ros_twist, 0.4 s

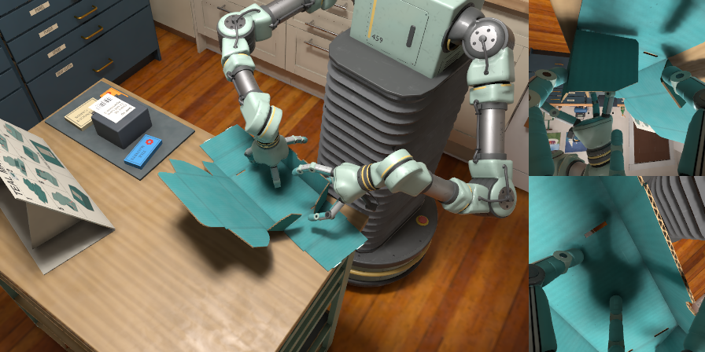R 484 -54 26, -24 -9 -97, -41 91 2, 121, tips 0 -52 146, 95 55 129, -39 21 146. L 504 100 82, 30 -70 -64, 67 64 -39, 118, tips 0 66 147, 58 -36 146, -57 -33 146. Base. Camera 1103 551 1031, -44 -46 -77, -71 70 -1

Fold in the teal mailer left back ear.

right_twist: {linear: {x: 0.000, y: 0.000, z: 0.000}, angular: {x: 0.00, y: 0.00, z: 0.00}}
right_gripper: {position: 0.124}
right_thumb: {thumb_x: 0.000, thumb_y: 0.000, thumb_z: 0.000}
right_index: {index_x: 0.000, index_y: 0.000, index_z: 0.000}
right_middle: {middle_x: 0.000, middle_y: 0.000, middle_z: 0.000}
left_twist: {linear: {x: 0.001, y: -0.001, z: -0.001}, angular: {x: 0.00, y: 0.00, z: 0.00}}
left_gripper: {position: 0.102}
left_thumb: {thumb_x: 0.000, thumb_y: 0.000, thumb_z: 0.000}
left_index: {index_x: 0.000, index_y: 0.005, index_z: 0.002}
left_middle: {middle_x: 0.000, middle_y: 0.000, middle_z: 0.000}
cmd_vel: {linear: {x: 0.000, y: 0.000}, angular: {z: 0.000}}
